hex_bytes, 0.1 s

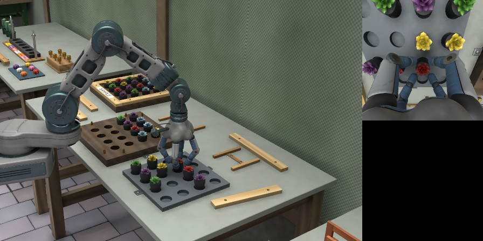R 0 841 1487, 0 100 0, 18 0 98, 46, tips 0 -32 157, 32 0 158, 0 33 157, -33 0 158. Base. Camera 894, 1 42 91, 100 -1 0

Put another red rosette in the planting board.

7FE801818800800800C5080080F8007EE8008008007F0800810800800800800800
